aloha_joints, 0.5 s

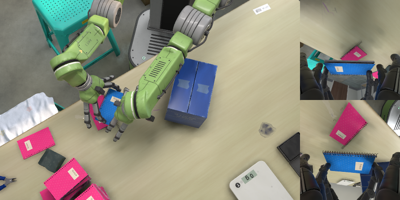R joints 7 28 52 40 143 152 -48, 636 -163 118, 9 40 -91, -98 18 -2, 126, tips 18 -99 131, 18 104 128, -18 66 148, -18 -62 149. L joints -21 79 2 16 157 122 -29, 653 -103 115, -13 -29 -95, 98 -19 -8, 126, tips 18 99 131, 18 -104 128, -18 -81 144, -18 81 144. Torso joints 507. Camera 926 32 1148, -31 -4 -95, -20 98 2
[-0.361, 1.379, 0.038, 0.288, 2.737, 2.127, -0.502, 1.00, 0.018, 0.099, 0.131, 0.018, -0.104, 0.128, -0.018, -0.081, 0.144, -0.018, 0.081, 0.144, 0.120, 0.486, 0.910, 0.692, 2.491, 2.654, -0.838, 1.00, 0.018, -0.099, 0.131, 0.018, 0.104, 0.128, -0.018, 0.066, 0.148, -0.018, -0.062, 0.149, 0.507]

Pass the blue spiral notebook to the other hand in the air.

[-0.360, 1.334, 0.098, 0.291, 2.722, 2.152, -0.513, 1.00, 0.018, 0.099, 0.132, 0.018, -0.104, 0.128, -0.018, -0.074, 0.146, -0.018, 0.074, 0.146, 0.120, 0.486, 0.910, 0.692, 2.491, 2.654, -0.838, 1.00, 0.018, -0.099, 0.131, 0.018, 0.106, 0.126, -0.018, 0.059, 0.150, -0.018, -0.055, 0.151, 0.507]
